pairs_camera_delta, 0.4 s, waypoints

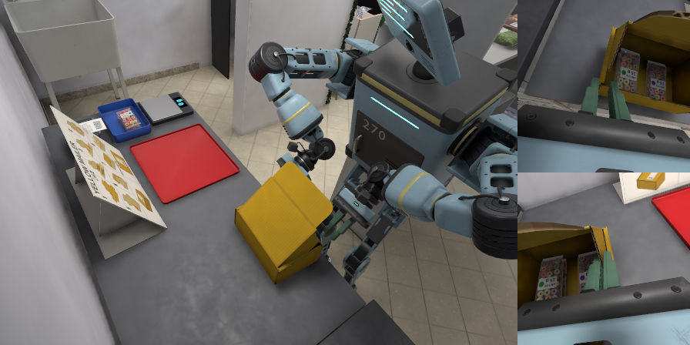R 34 55 994, -78 62 -1, -52 -64 57, 2. L 205 170 894, -66 74 13, -58 -62 54, 16. Base. Camera 1734, 9 -69 -72

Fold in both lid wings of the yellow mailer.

R: position x=+0 y=+1 z=+2 rotation rx=+0.7 ry=+0.6 rz=-0.4 grip=-2 | L: position x=+7 y=+28 z=-45 rotation rx=+8.9 ry=+2.9 rz=-10.0 grip=-16 | base forward=+0 left=+0 turn_left=+0.0
